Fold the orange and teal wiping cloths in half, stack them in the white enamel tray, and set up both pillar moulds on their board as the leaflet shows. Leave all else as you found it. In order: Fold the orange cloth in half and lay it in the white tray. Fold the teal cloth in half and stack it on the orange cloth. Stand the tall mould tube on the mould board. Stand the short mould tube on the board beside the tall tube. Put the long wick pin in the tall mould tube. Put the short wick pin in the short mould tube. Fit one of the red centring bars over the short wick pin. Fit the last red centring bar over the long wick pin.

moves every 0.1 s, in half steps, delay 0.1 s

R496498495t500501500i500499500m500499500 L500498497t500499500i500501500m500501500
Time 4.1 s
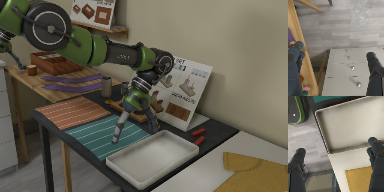C523 R499611439500600500581500559126t500425646i512574647m488574647e446525404 L331611587500600500419500441126t500575645i512426647m488426647e328541513

R487506501500510500500t500509500i500491500m500491500 L511504491504498498500t500491500i500509500m500509500
R473518507502524501500t500512500i500488500m500488500 L531514478510494493500t500488500i500512500m500512500
R452534519503544500500t500511500i500489500m500489500 L558528461518490488500t500489500i500511500m500511500
R430550528504560501500t500510499i500490499m500490499 L582536441525484483500t500489500i500511500m500511500
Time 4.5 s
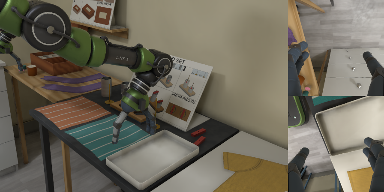C523 R496613440500600500587500550109t500436646i512562647m488562647e444527404 L335614585503600504421505439109t500564646i512438647m488438647e328544509

R411556532507574500500t500511500i500489500m500489500 L601538425527478480500t500489500i500511500m500511500
R396552531509580501500t500511500i500489500m500489500 L607536414525472479500t500489500i500511500m500511500
R380540522510582503500t500512500i500488500m500488500 L610530409521468481500t500489500i500511500m500511500
R367524513510580503500t500511500i500489500m500489500 L608526408517466483500t500489500i500511500m500511500
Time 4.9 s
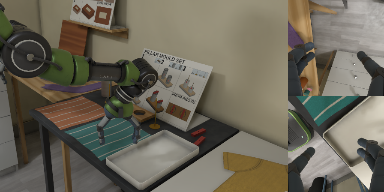C523 R481622446501600504600499510083t500450646i512549647m488549647e430544397 L352620573511597520431522431083t500551646i512450647m488450647e329555492

R356512505512576504500t500511500i500489500m500489500 L610520406511466485500t500489500i500511500m500511500
R351502501512574504500t500503500i500497500m500497500 L608516405508464486500t500497500i500502500m500502500
R350496500511570505500t500512498i500491499m500491499 L608512403504464488500t500489498i500509499m500509499
R349494504508570506500t500503500i500498500m500498500 L608508403500464490500t500497500i500502500m500502500
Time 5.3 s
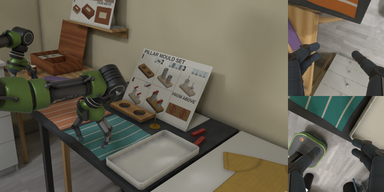C523 R458624447502600509595501468064t500459645i512540647m488540647e406560382 L370623558514595528448531420065t500541646i512459647m488459647e331560480

R351492511504566505500t500511498i500491499m500491499 L606504401496464492500t500489498i500509499m500509499
R354492521499564504500t500497500i500501500m500501500 L606502401494464495500t500502500i500500501m500500501
R356490529495562504500 L606500401490464497500i500499500m500499500
R357490534491560506500t500495501 L606498401487464498500
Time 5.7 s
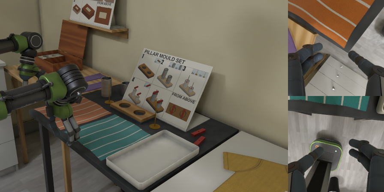C523 R434623450504600508577502436057t500463645i512536646m488536646e388565370 L387624542510595528467530411057t500537645i512463647m488463647e334561474

R360490537491558506500 L604496400487464498500
R363492536490556507500 L604494400487462498500
R381492532491550506500 L604494400487464498500
R405494525494540505500 L604494400486464499500
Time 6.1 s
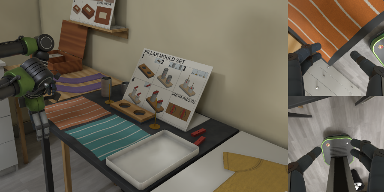C523 R412621456502600500553499415060t500461645i512538646m488538646e382566364 L404623526506597523486524404060t500539645i512462647m488462647e340560472

R437496516498526503500 L603494399484464498500
R467498508499514502500 L604494400484462498500
L604494400484462498500
L604494400486462499500
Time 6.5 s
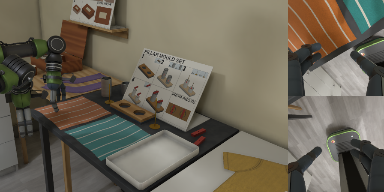C523 R404621459501600499543498410060t500461645i512538646m488538646e381566362 L421623510502599516507516401061t500539645i512462647m488462647e347558471

L603492399487464498500
L603492399487464498500
L600494402487464498500
L598494405487464498500
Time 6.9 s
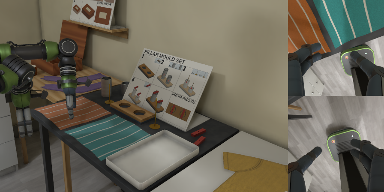C523 R404621459501600499543498410060t500461645i512538646m488538646e381566362 L438622494499600509527509404061t500539645i512462647m488462647e356554470

L584494418487468498500
L565494434490476497500
L542496456494484498500
L522496476497492498500
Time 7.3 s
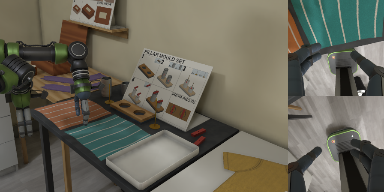C523 R404621459501600499543498410060t500461645i512538646m488538646e381566362 L451621482499600503541503409061t500539645i512462647m488462647e364551468

hold
hold
hold
R498498499
hold
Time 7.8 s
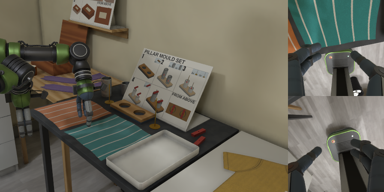C523 R404621458501600499543498410060t500461645i512538646m488538646e381566362 L452621481499600502543502410061t500539645i512462647m488462647e364550467

hold
R497498498 L497498498
hold
R497498498
hold
L497498500
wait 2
B503501503
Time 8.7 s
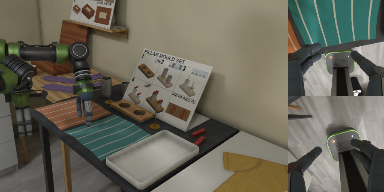C523 R404621458501600499543498410060t500461645i512538646m488538646e381566362 L452621481499600502543502410061t500539645i512462647m488462647e364551467

B510503510
B521507519
B532510528
B541514537
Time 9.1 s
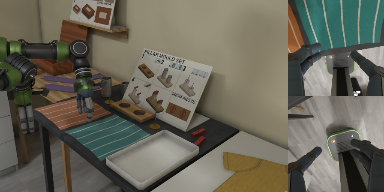C523 R405620467501600499547499412060t500461645i512538646m488538646e387566371 L451620492499600502547502412061t500539645i512462647m488462647e365550476

L502504507 B547516543
B551518547
B553519549
B552519550
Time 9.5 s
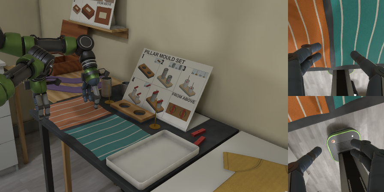C523 R408621496501600499558498419060t500461645i512538646m488538646e402566397 L450621527499600502558502419061t500539645i512462647m488462647e366551498

B550518547
B545516543
B539513537
B531510529
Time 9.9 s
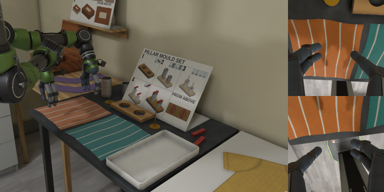C523 R405621522501600499568498427060t500461645i512538646m488538646e412566423 L443621558499600501568502427061t500539645i512462647m488462647e363551518

B522507520
B511504510
hold
hold
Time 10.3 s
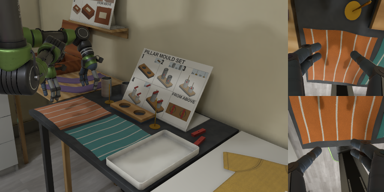C523 R403621530501600499571498430060t500461645i512538646m488538646e414566431 L440621568499600501571502430061t500539645i512462647m488462647e362551524

hold
hold
hold
hold
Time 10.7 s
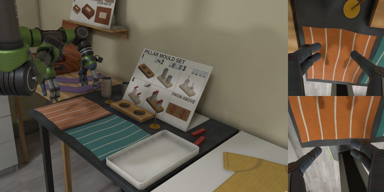C523 R403621529501600499571498430060t500461645i512538646m488538646e414566431 L440621567499600502571502430061t500539645i512462647m488462647e363551524

hold
hold
hold
hold
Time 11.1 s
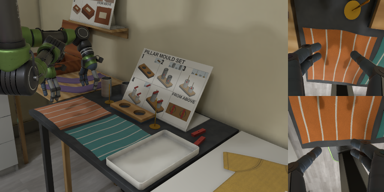C523 R403621530501600499571498430060t500461645i512538646m488538646e414566431 L440621567499600502571502430061t500539645i512462647m488462647e362551524

hold
hold
hold
R499506498e501506502 L499506498e501506502
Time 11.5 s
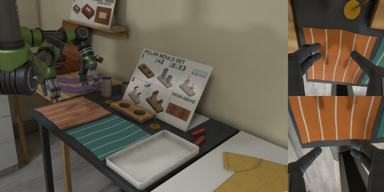C523 R403621530501600499571498430060t500461645i512538646m488538646e414566431 L440621567499600501571502430061t500539645i512462647m488462647e363551524

R498520497e501522502 L498520497e501520502
R498540497e501538502 L498538497e501536502
R499554498e499550503 L499552498e502548503
R499558498e499556503 L499556498e502552503
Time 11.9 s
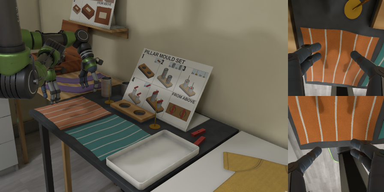C523 R403626529501600499571498430060t500461645i512538646m488538646e414571431 L440626567499600502571502430061t500539645i512462647m488462647e363555524

R500550500e499556503 L500550500e501554502
R499532498e499540503 L499532498e501540502
hold
hold
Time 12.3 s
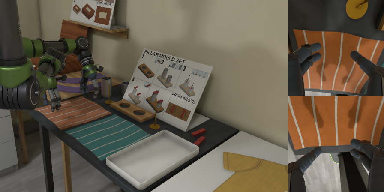C523 R403633529501600499571498430060t500461645i512538646m488538646e414578431 L440633567499600501571502430061t500539645i512462647m488462647e362563524

hold
hold
hold
hold
R507520503 L506520501
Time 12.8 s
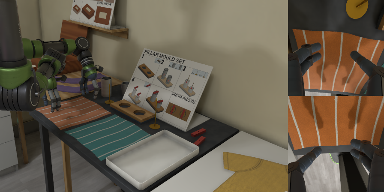C523 R403633529501600499571498430060t500461645i512538646m488538646e414578431 L440633567499600501571502430061t500539645i512462647m488462647e362563524

R512540504 L512538504
R512554504 L514552503
R509554503 L511552502
R503544501 L504544499
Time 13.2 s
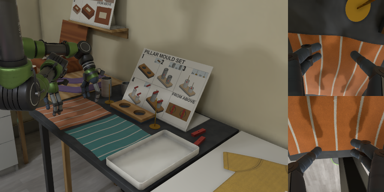C523 R405640530501600499571498430060t500461645i512538646m488538646e414578432 L442640568498600501571502430061t500539645i512462647m488462647e366560527

R500530500 L502530499
R499516498 L499516498
hold
hold
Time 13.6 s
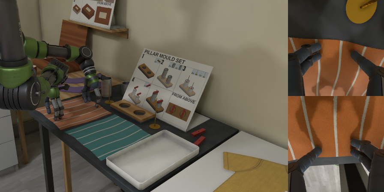C523 R405644530501600499571499430060t500461645i512538646m488538646e414578432 L443644568499600502571502430061t500539645i512462647m488462647e368558528

Lt500500501
Li500501500
Rt500499500
L497502499
R499504498
R501504497t500502500i500498500m500498500 L497504499t500497500i500502500m500502500
R501504494499496498500t500507500i500495500m500495500 L496504501500496500500t500492499i500506500m500506500
R503504493499494498500t500512498i500491499m500490499 L493504504501494502500t500486498i500510499m500510499
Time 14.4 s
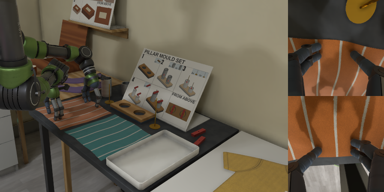C523 R405644530501600500571499430059t500461645i512537646m488538646e414578432 L443644568499600501571501429059t500539646i512462647m488462647e368558528

R506504491499492498500t500518497i500487498m500486498 L492504506501492502500t500482496i500514498m500513498
R506504491497492499500t500518496i500488498m500486498 L491504504500490500500t500484496i500515497m500514497
R506504491500492500500t500513497i500490498m500488498 L492502503500490500500t500490498i500513498m500511498
R504502492500490500500t500507499i500493499m500490499 L492502503500490500500t500496500i500510499m500506500
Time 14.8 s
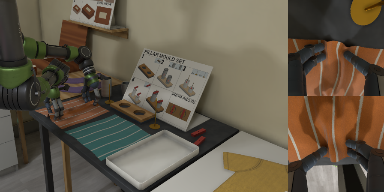C523 R406644529502600499574498433031t500479642i512524645m488528645e414578432 L442644569499600502574502433029t500520642i512472645m488476644e366559528

R504502492500490500500t500501501i500497500m500493500 L492500503500492500500t500500502i500505501m500502501
R504502492500490500500t500498502i500499501m500496501 L492500503500492500500t500502502i500502501m500500501
R505502494500492500500t500497502i500501502 L491500504499492498500t500505502i500499501m500497501
R505502494500492500500t500498502 L491502504498490501500t500505502i500497502m500497502
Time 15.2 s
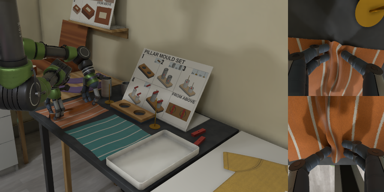C523 R407644528501600499577498437023t500481643i512520645m488521645e414578432 L441644569499600502577502436023t500520644i512479645m488479645e365560527

R505502494500492500500t500498501 L492502506500490500500t500505502m500497502
R507502493500490500500t500502500i500499500m500498500 L492502506500490500500t500501501i500499501m500499501
R507504493500490500500t500503500 L492504506500490500500t500496500i500502500m500502500
R508504490500490500500t500508498i500495499m500496499 L492504506500490500500t500490497i500506498m500506498
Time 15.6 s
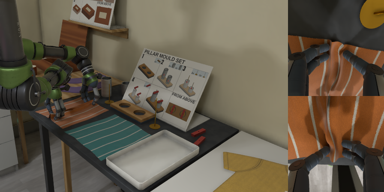C523 R408644528501600499580499441023t500479644i512519645m488519645e414578432 L440644570499600501580501440028t500524645i512478646m488478646e364561527

R508504490500490500500t500512496i500492498m500493498 L490506507501490502500t500484495i500510497m500510497
R508504490499490498500t500513496i500492498m500492498 L489504505501490502500t500485495i500510497m500510497
R506502491499490498500t500510497i500492498m500493499 L492502503500492500500i500508498m500509498
R505502494500492500500i500493498m500494499 L492500503500492500500t500494498i500507499m500508498
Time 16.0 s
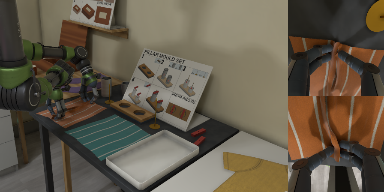C523 R409644527502600500584498445005t500491641i512513644m488512643e414578432 L439645571498600501583502445005t500509641i512487643m488486644e362562526

R505500494500492500500t500504499i500494499m500494499 L492500503500492500500t500495499m500506499
R505500494500492500500t500504499i500495499 L491500504500490500500t500495499i500504500m500505499
R505500494500490500500t500505498i500495499m500495499 L491500504500490500500t500494498i500504499m500505499
R505502494500492500500t500506498i500495499 L491500504500492500500i500505499m500506499
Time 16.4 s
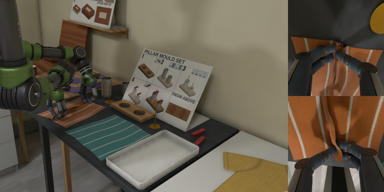C523 R410644526502600500586498449000t500493641i512509643m488508643e414578432 L438645572498600501586502449000t500508641i512491643m488490644e361563526

R504502495500492500500 L493502504502494499500t500493498
R503502493i500495498m500496499 L493502504502494499500
R504502495499496498500t500507498i500495498m500495499 Lt500492497i500505498m500506498
R502498496 L495498503501496502500t500491497i500506498
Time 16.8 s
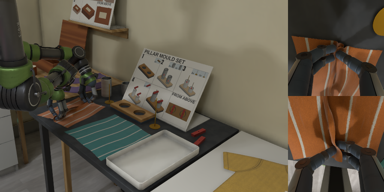C523 R411644526502600500588499453000t500493641i512508644m488508643e415578432 L437644572499600501588501452000t500508642i512492644m488491644e360564525

R502490496i500494498 L495490503
R499482496t500508497m500495498 L497482502m500507498
R499472496i500493498m500494498 L498472501t500491496
R498468497t500508497 L499466498t500491496i500508497m500508497
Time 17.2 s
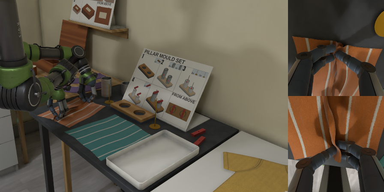C523 R412643525502600499588498453000t500493642i512509644m488508644e414578432 L436643573498600501588502453000t500507643i512491644m488491645e359564525

R499464498 L498464497
R498472497i500492497m500493497 L498470497
R499480498t500509496m500492497 L499480498t500490496m500508497
R499492498
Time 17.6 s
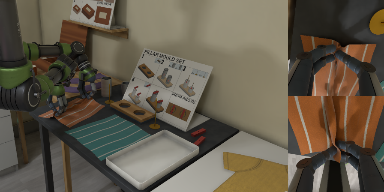C523 R412638525502600499588498453000t500494642i512508645m488508645e414578431 L436638572498600501588502453000t500507643i512491645m488491645e358565523

hold
Li500509497
Lt500490495m500509496
R497496499 L502496499500502500500
R492482503501508502500 L507480493500510500500
